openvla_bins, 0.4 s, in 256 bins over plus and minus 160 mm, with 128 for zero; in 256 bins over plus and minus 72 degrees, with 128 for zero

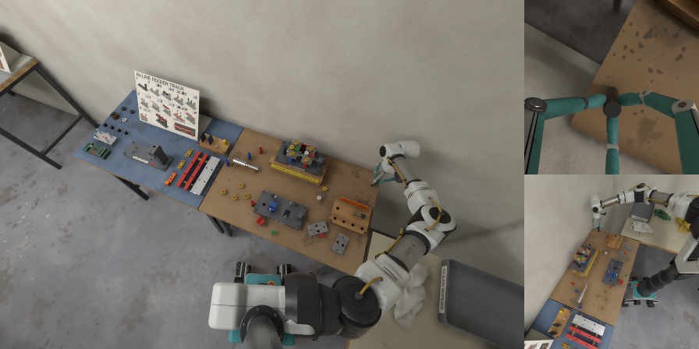R 600 33 1226, 1 45 89, -92 -35 19, 15, tips 0 -14 198, 12 8 198, -12 8 198. Base. Camera 1171, -1 -45 -89

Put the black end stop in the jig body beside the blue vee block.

117 126 106 128 128 128 38 128 128 128 128 128 128 128 128 128 128 128 128
